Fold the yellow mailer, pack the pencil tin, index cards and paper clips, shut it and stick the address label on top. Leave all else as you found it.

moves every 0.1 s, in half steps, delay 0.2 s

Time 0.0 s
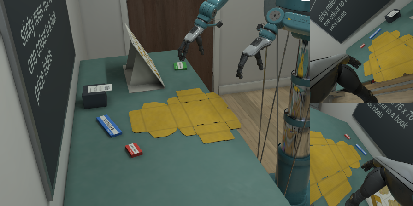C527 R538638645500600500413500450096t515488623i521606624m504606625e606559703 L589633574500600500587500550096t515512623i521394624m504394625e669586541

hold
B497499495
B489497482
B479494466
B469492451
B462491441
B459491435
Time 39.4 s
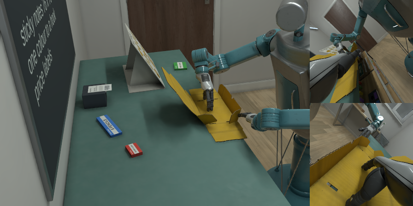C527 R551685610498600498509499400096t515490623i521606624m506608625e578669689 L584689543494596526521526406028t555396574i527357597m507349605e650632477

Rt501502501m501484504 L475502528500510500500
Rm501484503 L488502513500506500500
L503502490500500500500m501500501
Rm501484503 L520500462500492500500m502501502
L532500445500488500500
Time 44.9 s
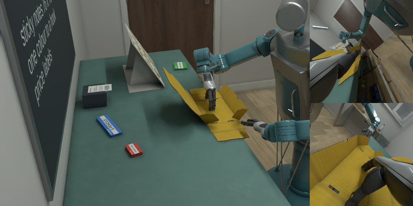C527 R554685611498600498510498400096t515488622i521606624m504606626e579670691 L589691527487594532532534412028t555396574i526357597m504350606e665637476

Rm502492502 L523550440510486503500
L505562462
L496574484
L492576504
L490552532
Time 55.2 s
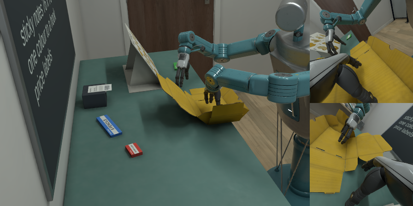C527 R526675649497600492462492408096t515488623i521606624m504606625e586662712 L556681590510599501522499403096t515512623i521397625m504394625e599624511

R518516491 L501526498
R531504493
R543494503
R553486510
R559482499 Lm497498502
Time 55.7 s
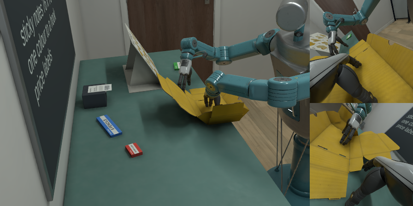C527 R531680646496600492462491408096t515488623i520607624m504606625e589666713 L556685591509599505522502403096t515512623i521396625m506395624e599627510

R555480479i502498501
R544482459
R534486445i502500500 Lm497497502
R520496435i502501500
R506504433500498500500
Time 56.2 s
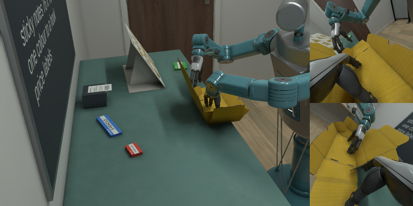C527 R544675641496600492462491408096t515488623i521604625m504606625e591666716 L556685591509599505522503403096t515512623i521396625m505395625e599628510

R495514442i502503499 Lm497496501
R489522455i499501500m500502500
R491516474m500503500 Lm496496501
R495506494
R499496516m500503499
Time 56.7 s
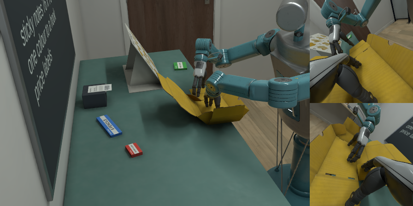C527 R545677627497600492463492408096t515488623i522606624m504605626e585668706 L556685591509599505522503403096t515512623i521396625m505395625e599628510

R501490538 Lm496496501
R496484566
R492480586500498500500 Lm496495500
R499484585501492498500m500499500
R511488573501484498500
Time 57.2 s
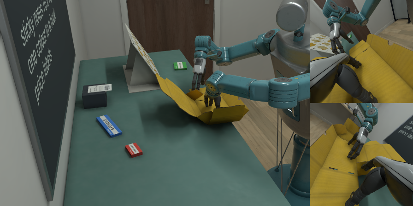C527 R545675636496600492463491408096t515488623i521604625m504608625e588667711 L556685591509599505522503403096t515512623i521396625m504394626e599628510

R534490552500474500500
R554492535500466500500
R566494524501462498500
R569494521501462498500
R571494522501460498500 Lm498498501
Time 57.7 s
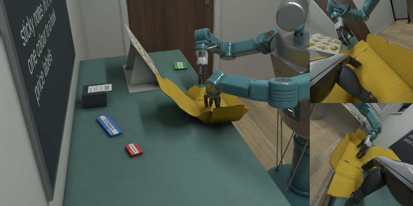C527 R553671651497600491483491402096t515488623i521604625m504607625e596663723 L556685591509599505522503403096t515512623i521396625m503392625e599628510

R573496520501462498500
R579502514501470498500
R584510505501478498500
R578526499501488498500 Lm498499501
R561544494
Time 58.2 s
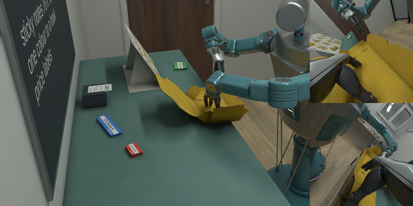C527 R574670656500600491514491401096t515488623i521604625m504607625e603662729 L556685591509599505522503403096t515512623i521396625m504393625e599628510

R533550494501498498500
R507544498
R480524502
R463508503
R470500501
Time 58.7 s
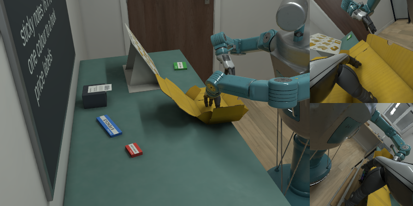C527 R584680655501600492518492402096t515488623i521604625m504607625e613662735 L556685591509599505522503403096t515512623i521396625m504393625e599628510

Lm498500500
Rm499499501
Lm498500501
hold
hold
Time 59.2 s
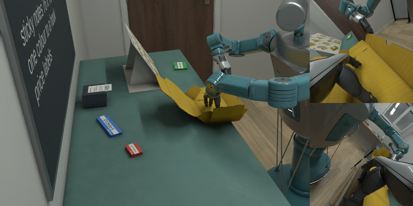C527 R580680655501600491518491402096t515488623i521604625m505607625e611664733 L556685591509599505522503403096t515512623i521396625m504393624e599628510

R473494500m499498500 Lm499501502
R449486495
R443482480m498497500
R452484464
R465484450
R479488439m498501500
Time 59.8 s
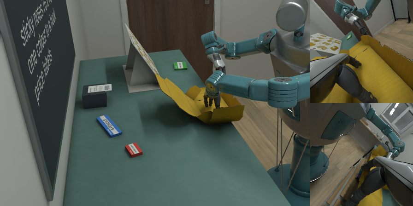C527 R572677652501600491518491402096t515488623i521604625m505605625e604665728 L556685591509599505522503403096t515512623i521396625m504393625e599628510

R493496435
R505506437m499503500
R515516446 Lm498501502
R517520459i500505498m501502500
R511514478i500505498
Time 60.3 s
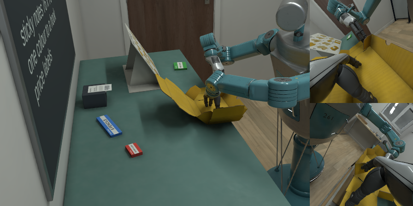C527 R570676636501600492518492402096t516488623i521603625m503606626e591669714 L556685591509599505522503403096t515512623i521396625m504393625e599628510

R501506496i500505498
R491496516m501500500
R485488535i501506498
R483480562
R483476583501502498500
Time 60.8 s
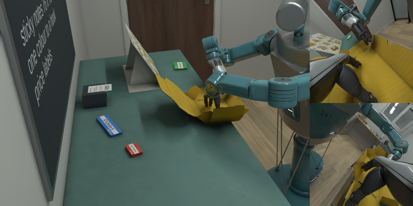C527 R570676636501600492517492402096t516488623i521605624m504607626e592669715 L556685591509599505522503403096t515512623i521396625m504393625e599628510

R488478580497504495500i501500500 Lm498502501
R492484560493508489500i500497501
R489492530489514482500
R484496504486518477500
R481498488485520474500
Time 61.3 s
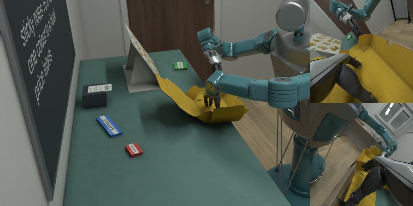C527 R568671652507599486511486402096t515488622i522606624m504607626e600665725 L556685591509599505522503403096t515512623i521396625m504393625e599628510

R480500483484522472500
R481502481484522472500
R483500482483522474500
R482500484483522474500
R482502484481522473500
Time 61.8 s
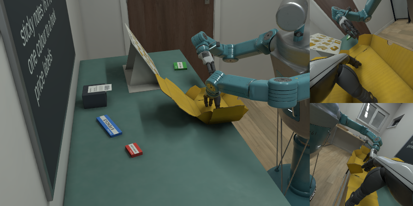C527 R564670648525592471489473404096t515488623i521606624m504607626e600667724 L556685591509599505522503403096t515512623i521396625m504393625e599628510

R482502484481522473500
R482502484483524474500 Lm499502502
R484500483484522472500
R484500483481522473500
R482502484481522473500
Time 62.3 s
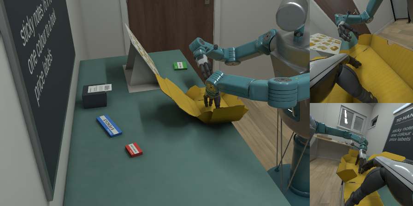C527 R560669643539577449460464416096t515488623i521606624m504607626e603673723 L556685591509599505522503403096t515512623i521396625m504393625e599628510

R484504485483522474500
R484504483483522474500 Lm498502502
R484502483483522474500e518512503
R484502483482522471500
R486502483484522472500
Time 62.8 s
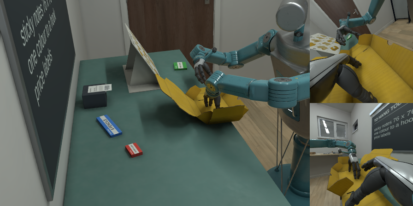C527 R557669638543559431438463430096t515488623i521606624m504607626e607677722 L556685591509599505522503403096t515512623i521396625m504393625e599628510

R487502481483522474500
R486502483483524474500
R486504483483522474500
R486502483482520476500
R490502486485516481500
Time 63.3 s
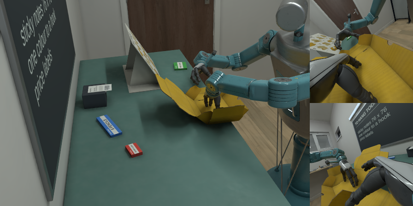C527 R554668633539537415418472450096t515488623i521606624m504607626e611680722 L556685591509599505522503403096t515512623i521396625m504393625e599628510

R492502491491512487500
R495504496496506492500
hold
hold
hold
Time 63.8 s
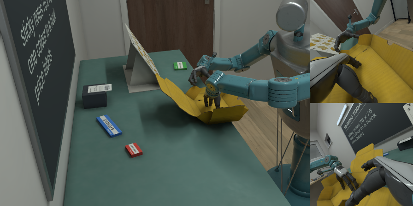C527 R552668630533524409410479462096t515488623i521606624m504607626e614683722 L556685591509599505522503403096t515512623i521396625m504393625e599628510

hold
hold
R496502499
hold
R496504499
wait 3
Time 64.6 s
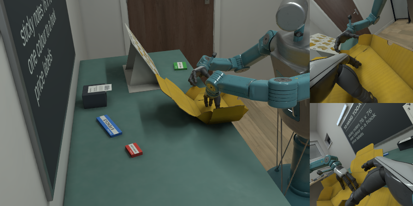C527 R552668630533524409410479462096t515488623i521606624m504607626e614683722 L556685591509599505522503403096t515512623i521396625m504393625e599628510

Lm498502501
Ri500501500
Rt500494498i500507497m500503498
Rt498486493i500514492m500512493
Rt499480488i500519487m500515490
Rt501482487i500519485m500516488
Rt501488490
Rt499494494m500509492 Lm499503502
Rt497498497m500506495
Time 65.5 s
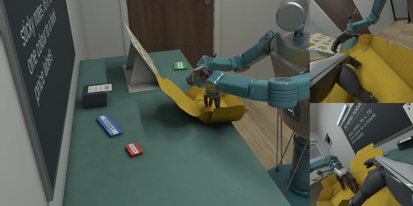C527 R552668630533524409410479462096t515469612i521624614m504621616e614683722 L556685591509599505522503403096t515512623i521396625m504393625e599628510

Rt498499499
Rt501500499
hold
hold
hold
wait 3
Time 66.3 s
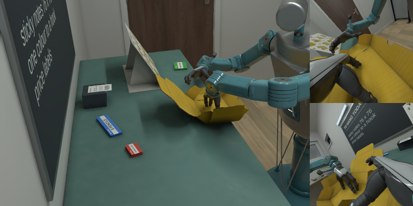C527 R552668630533524409410479462096t515464606i521630607m504630608e614683722 L556685591509599505522503403096t515512623i521396625m504394625e599628510

hold
Lm498503502
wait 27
R490506491500496500500
R484514478500494500500
R480524471500492500500 Lm499503502
R481530473501490498500
R486532483
R494532492500498500500
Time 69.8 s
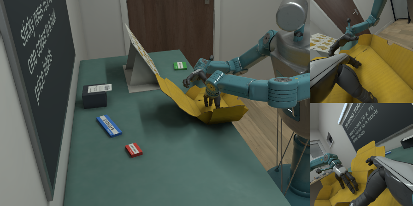C527 R549672625539524411412479456096t515464606i521630607m504630608e609686715 L556685591509599505522503403096t515512623i521396625m504394625e599628510

R503526499
R506518502
R512508502
R518498503500502500500
R524496503
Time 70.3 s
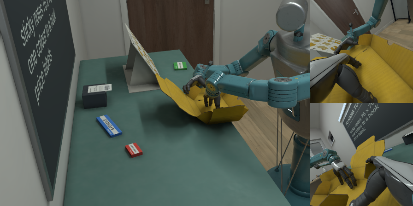C527 R549677624540524411413479456096t515464606i521630607m504630608e610688714 L556685591509599505522503403096t515512623i521396625m504394625e599628510

R529496503500504500500
R529502501499504502500
R529506501499504504500m499499501
R527508502497504503500
R525510501497504501500m498498502
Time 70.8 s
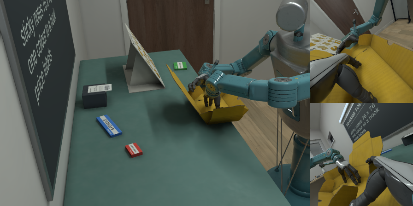C527 R556676624536524410412477458096t515464606i521630607m506632607e616688718 L556685591509599505522503403096t515512623i521396625m504394625e599628510

R514510494501510498500m497497502e519490519
R506508487502518494500e511482524
R502508486502522492500m496496502
R500508485500522492500m495496502
R499508491500514492500m494495503 Lm498503502
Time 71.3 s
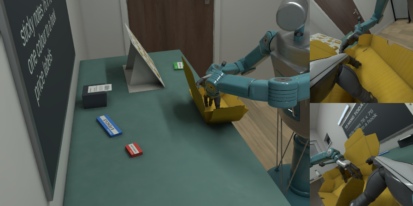C527 R560677623526524407408476468096t515464606i521630607m507632607e622687722 L556685591509599505522503403096t515512623i521396625m504394625e599628510

R499508497
Rm493496503
Rt502501502
Rm492496502
Rt503501502
